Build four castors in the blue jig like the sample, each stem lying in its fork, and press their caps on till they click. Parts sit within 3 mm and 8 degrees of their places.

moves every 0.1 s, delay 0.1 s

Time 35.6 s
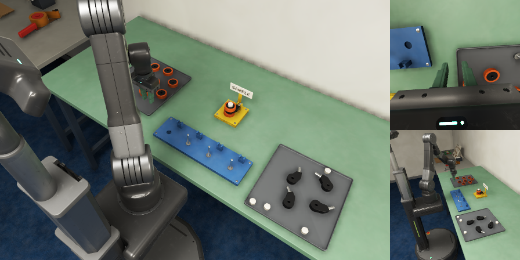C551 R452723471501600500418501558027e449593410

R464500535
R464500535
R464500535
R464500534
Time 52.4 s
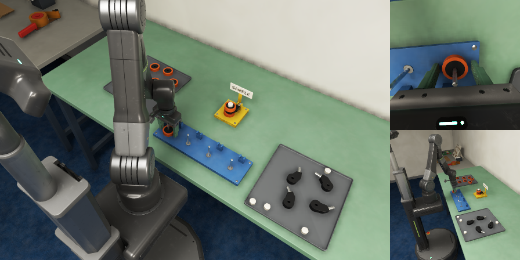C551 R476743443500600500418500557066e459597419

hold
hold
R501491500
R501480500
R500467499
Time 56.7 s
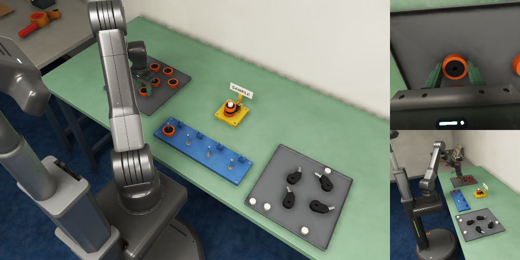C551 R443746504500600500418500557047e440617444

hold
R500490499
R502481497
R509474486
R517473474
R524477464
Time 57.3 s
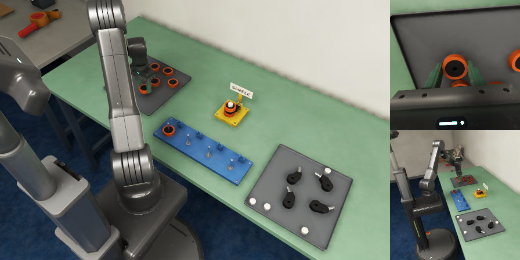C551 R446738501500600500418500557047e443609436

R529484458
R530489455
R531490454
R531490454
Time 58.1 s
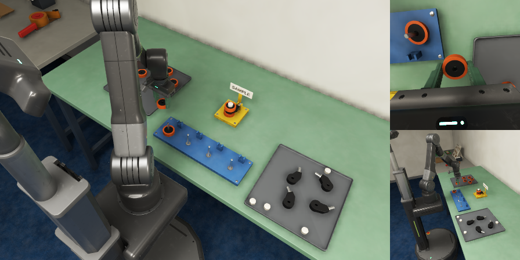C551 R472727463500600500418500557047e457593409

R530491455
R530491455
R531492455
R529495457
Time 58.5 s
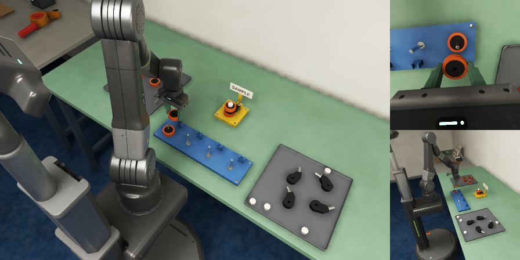C551 R484724446500600500418500557047e461589398

R526498462
R519503473
R511507484
R505506494
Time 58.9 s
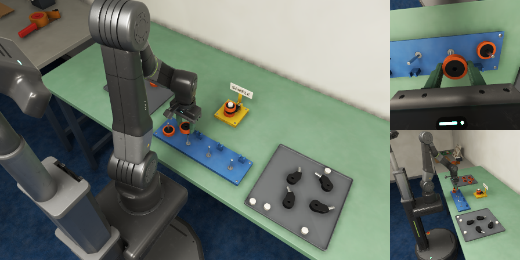C551 R495723429500600500418500557047e464587390

hold
R500500500
hold
hold
hold
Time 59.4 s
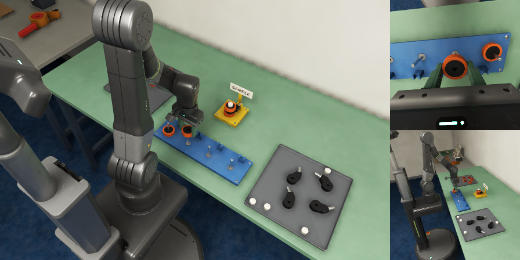C551 R497725428500600500418500557047e465587391

hold
R500500501
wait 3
R500506499
R500511499
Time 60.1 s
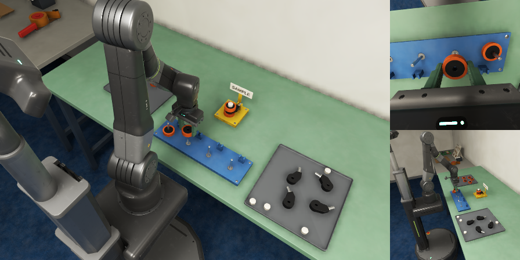C551 R497725428500600500418500557047e465588391

R500510500
R500509500
R499514500
R500520500
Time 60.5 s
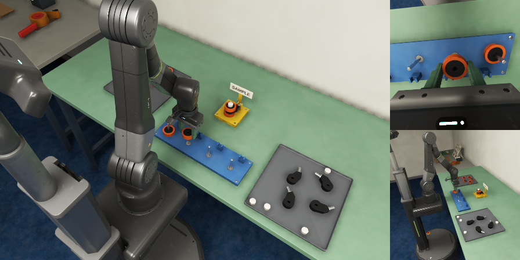C551 R497730428500600500418500557047e468590399

R500524500
R500525499
R500520499
R500513499
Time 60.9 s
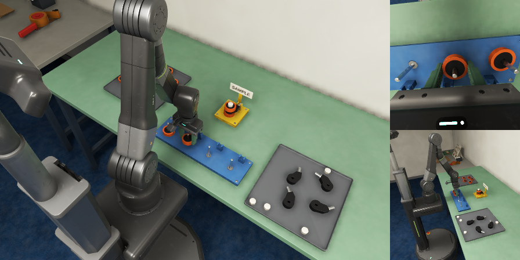C551 R497741428500600499418500557047e473595412

hold
hold
hold
R500500500
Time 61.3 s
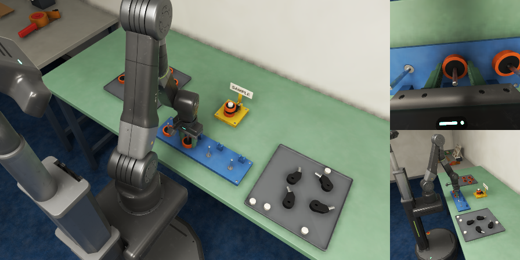C551 R497743428500600500418500557047e474596414

R500500500500500500519
hold
hold
hold
hold
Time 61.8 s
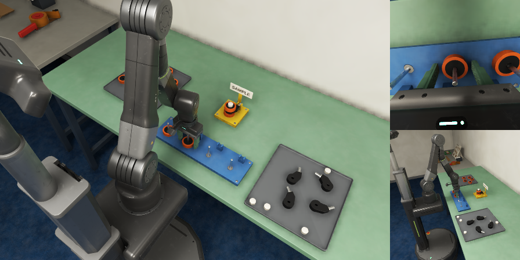C551 R497743428500600500418500557066e474596414

hold
R499491499
R499480499
R500467499
R500460503500499500500
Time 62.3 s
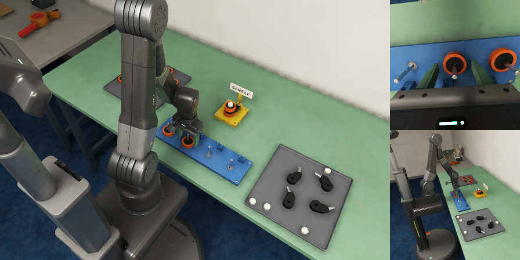C551 R497735428500600500418500557066e469591403

R496465518500495500500
R492477535500489500500
R490491547500486500500
R489500551500486501500
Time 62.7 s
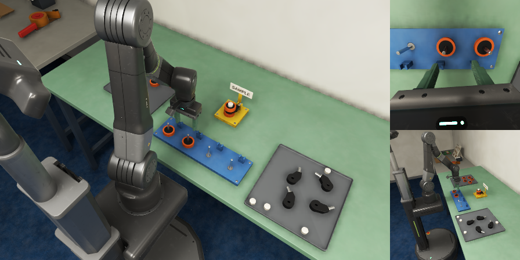C551 R494724439501600500412500548066e465588395

R489504552500486501500
R489506552501486500500
R488506552501486500500
R488506552500486500500
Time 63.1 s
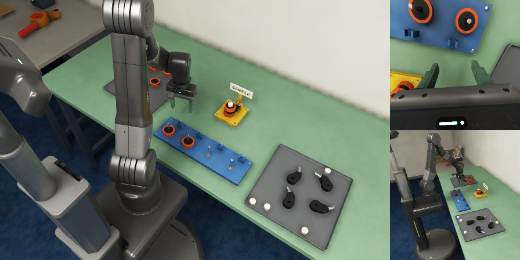C551 R488726465500600500403500525066e464595414

R489505551500486500500
R490505551501487500500
R489505551501487500500
R489506551501486500500
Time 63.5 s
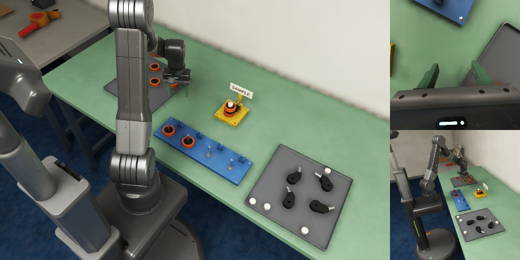C551 R483729488500600500400500505066e462603429

R489506551501486500500
R489506550500486501500
R490507546500487501500
R492508541501489500500
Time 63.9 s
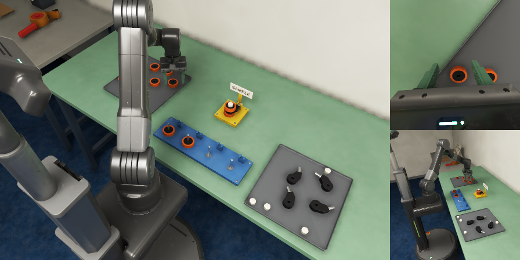C551 R478732511500600499401500483066e460614443

R494508529501492500500
R496508517501495500500
R498504507501497500500
R500501501
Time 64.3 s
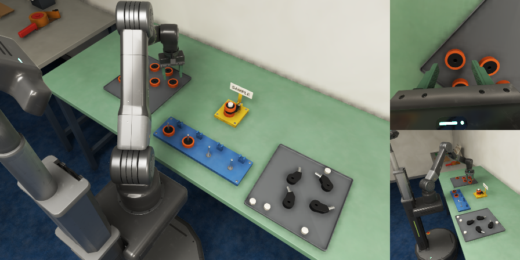C551 R476736520500600500403500475066e458619449

hold
hold
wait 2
R500498498
R500498497
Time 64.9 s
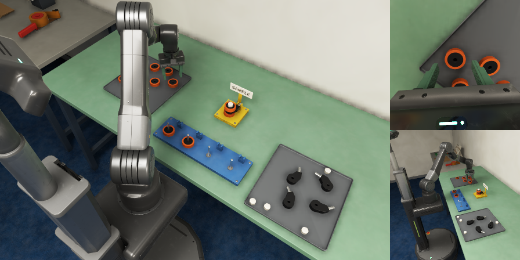C551 R476736520500600500403500474066e458620449

hold
hold
hold
R500505499
R500513499
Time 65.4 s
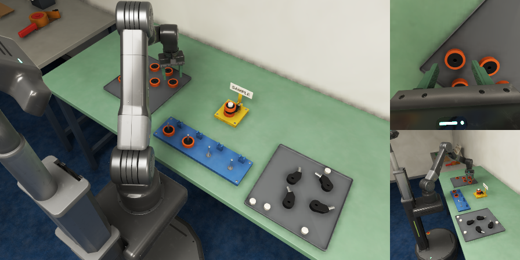C551 R476736520500600500403500474066e458620449

R500518499
R501520499
R501515499
R500509499500500500470
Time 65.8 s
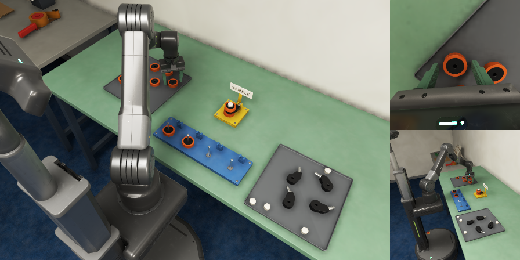C551 R476745520500600500403500474066e459624453

R500504499
R500501499
hold
hold
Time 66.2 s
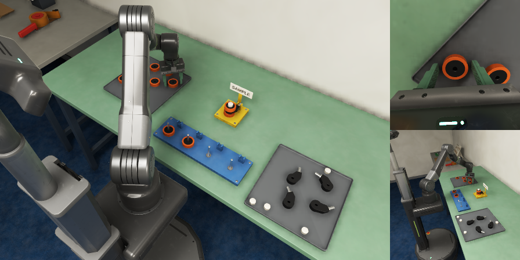C551 R476746520500600500403500474056e459625453

hold
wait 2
R500490499
R501481497501501500500
R505476485500504500500
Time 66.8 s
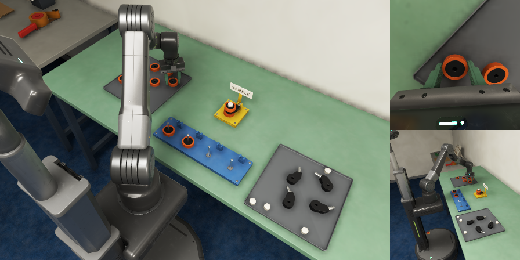C551 R476743520500600500403500474049e458624453

R510475472500508500500
R515479461500510500500
R517486453500511500500
R518491450500511500500
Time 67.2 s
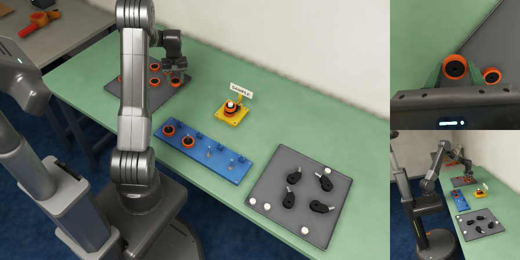C551 R482734504500600501401500489049e462611440

R518492450499511500500
R519493450499511500500
R519493450500511500500
R518493450500512500500
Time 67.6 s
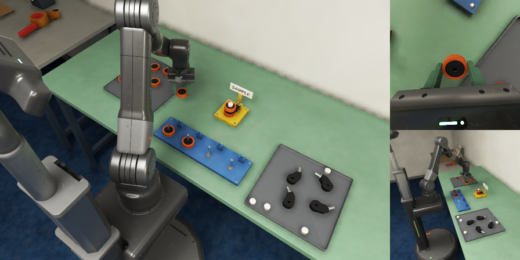C551 R490731485500600500400500504049e465604430

R518493450499512500500
R519493450499511500500
R519493450500511500500
R518493450500511500500
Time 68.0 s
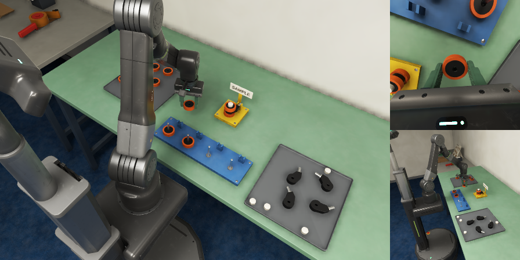C551 R499728460499600500403499524049e469595413

R518493450500511499500
R518493450499512499500
R518493450499512500500
R518493451499511500500
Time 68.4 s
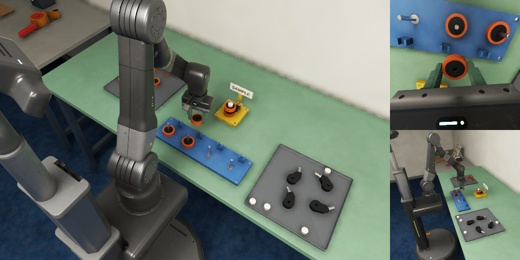C551 R506725441500600500408500539049e471591403

R518494451500511500500
R517496454500510499500
R516499459499509499500
R511502470499507500500
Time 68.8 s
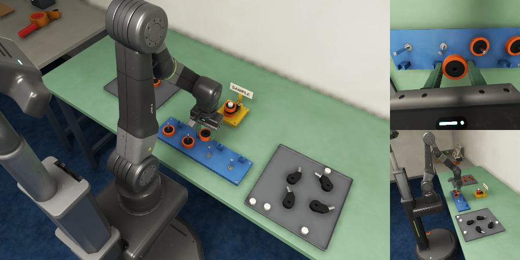C551 R515723418500600501416500554049e472588389

R507504482499504500500
R504503492
hold
hold
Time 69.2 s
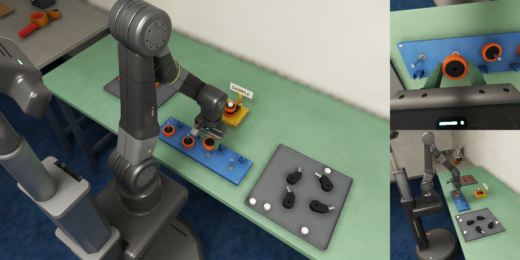C551 R517725413500600500418500557049e474588389

hold
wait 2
R499501501
hold
hold
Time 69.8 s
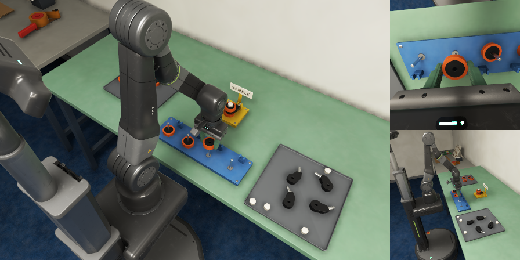C551 R517725414500600500418500557049e474588389

hold
R500505500
R499510500
R499510500
R500509500
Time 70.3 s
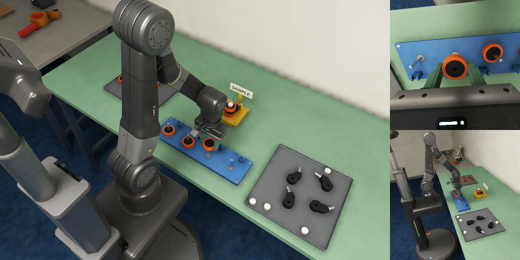C551 R517727414500600500418500557049e476589391

R500514500
R500520500
R500524500
R499524500
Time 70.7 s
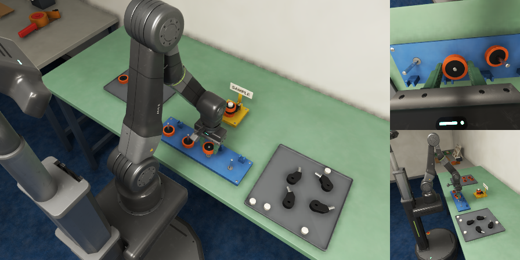C551 R517734414500600500418500557049e481592398

R499519500
R499513499
R499506499
hold
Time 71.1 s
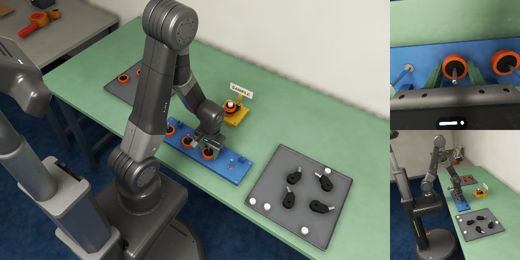C551 R517743414500600500418500557049e488596406

R500500500
hold
R500500500500501500517
hold
hold
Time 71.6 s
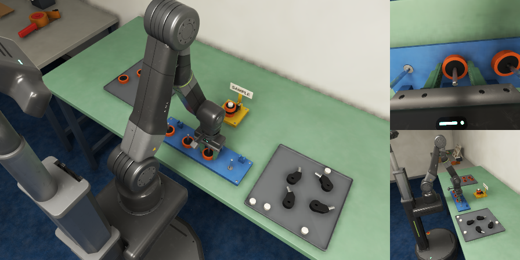C551 R517743414500600500418500558049e489597406

hold
hold
hold
R499491499
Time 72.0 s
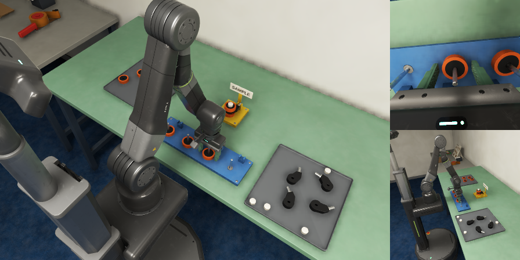C551 R517743414500600500418500558066e489597406

R499481499
R500469500
R498461502
R491464514
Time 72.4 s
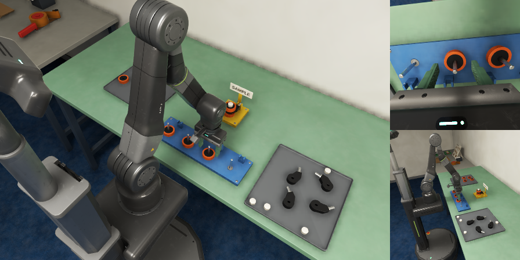C551 R517733414500600500418500558066e482592399

R483474528500500500503
R478487538
R475497543
R474503545
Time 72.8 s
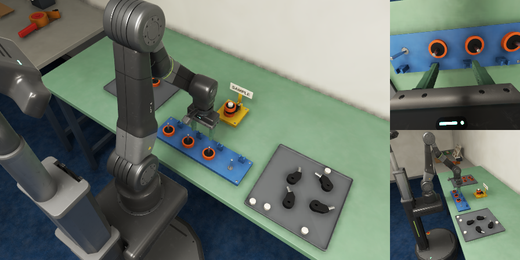C551 R508724429500600500419501558069e470589394

R474504546
R474505545
R474505545
R474505545
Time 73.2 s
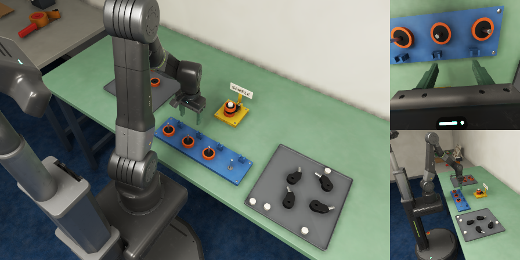C551 R498725447500600499419501558069e467590402

R474505545
R474505545
R474505545
R474505544
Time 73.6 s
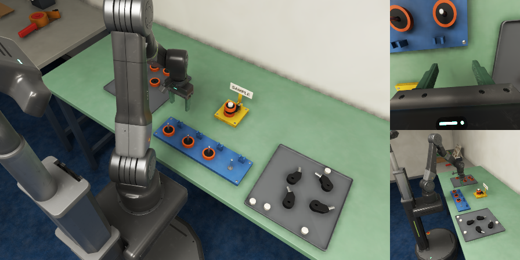C551 R486727467500600499419501558069e463595414

R474505544
R474504544
R475504544
R475504544
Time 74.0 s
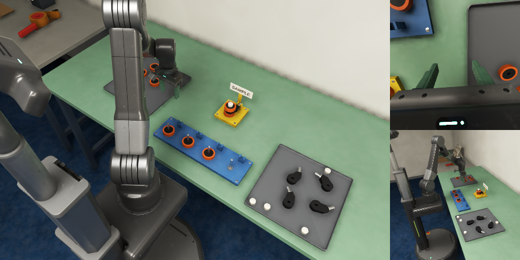C551 R474729487500600499419501558069e458601426

R475504544
R474504543
R475504542
R477505540
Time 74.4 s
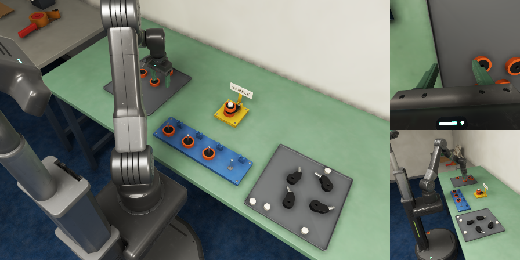C551 R461732509500600499419501558069e451612441

R480507535
R485508524
R491507514
R496504506
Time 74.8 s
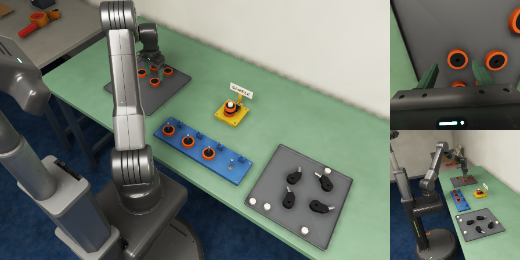C551 R454735521500600499419500558069e447620448

hold
hold
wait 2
R501499498
R501498497
